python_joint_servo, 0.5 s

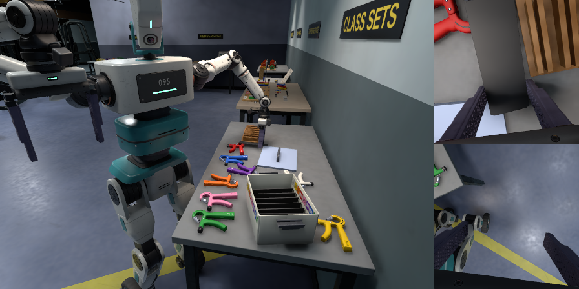R joints 15 117 11 121 -54 97 -147, 291 -369 386, 0 0 -100, 0 -100 0, 128. L joints 49 108 -105 86 -59 40 -14, 143 655 15, 3 -6 -100, -46 89 -7, 66. Torso joints 388. Base. Camera 889 -494 606, -64 65 -40, 72 70 -1
right.servo_j([0.256, 2.043, 0.186, 2.119, -0.937, 1.689, -2.571])
right.gripper.move(0.128)
left.servo_j([0.860, 1.891, -1.827, 1.498, -1.036, 0.701, -0.237])
left.gripper.move(0.066)
torso.move(0.388)
base.move(0.000, 0.000, 0.000)

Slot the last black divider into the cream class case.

right.servo_j([0.254, 2.045, 0.188, 2.117, -0.936, 1.689, -2.572])
left.servo_j([0.843, 2.056, -1.637, 1.647, -1.081, 0.884, -0.103])
left.gripper.move(0.056)
